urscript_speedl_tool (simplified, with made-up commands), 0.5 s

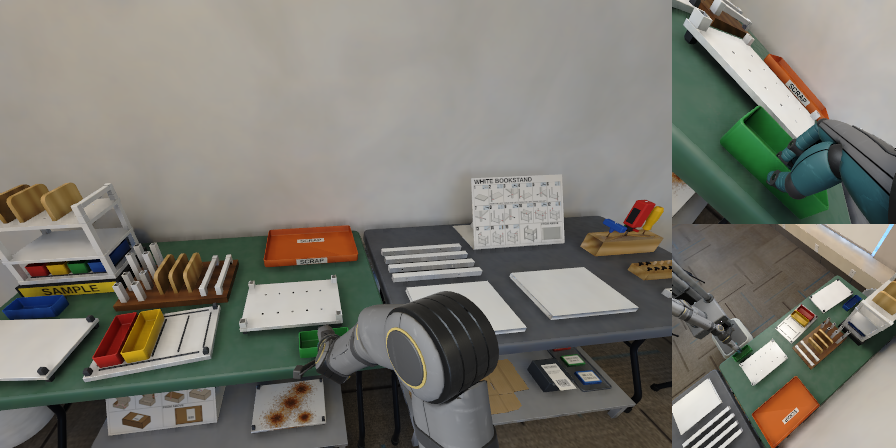R -30 669 460, -3 98 20, -11 -20 97, 0, tips 13 31 104, 18 42 105, 4 43 105. Base. Camera 1440, 0 52 86, 100 0 0

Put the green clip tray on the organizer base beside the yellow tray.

speedl(in_tool([0.006, 0.016, -0.066, -0.02, 0.00, -0.03]), a=5)
rq_move(255)
set_thumb([0.000, 0.000, 0.000])
set_index([0.000, 0.000, 0.000])
set_middle([0.000, 0.000, 0.000])
set_base([0.000, 0.000, 0.000])
